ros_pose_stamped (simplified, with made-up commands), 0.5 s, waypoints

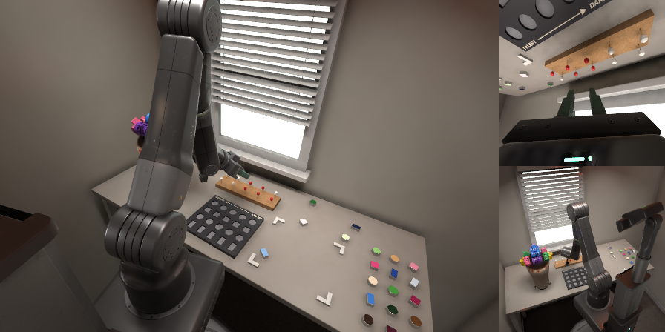R 514 -76 139, 55 -48 -68, 64 77 -1, 28. Base. Camera -204 -259 672, 81 18 -56, 26 -96 6
pose: {position: {x: 0.5136, y: -0.0764, z: 0.1393}, orientation: {x: 0.311, y: 0.862, z: -0.142, w: 0.373}}
gripper: {position: 0.0277}
base: {forward: 0.0000, left: 0.0000, turn_left: 0.000}

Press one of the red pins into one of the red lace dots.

pose: {position: {x: 0.5395, y: -0.0780, z: 0.0786}, orientation: {x: 0.315, y: 0.862, z: -0.137, w: 0.373}}
base: {forward: 0.0000, left: 0.0001, turn_left: 0.000}
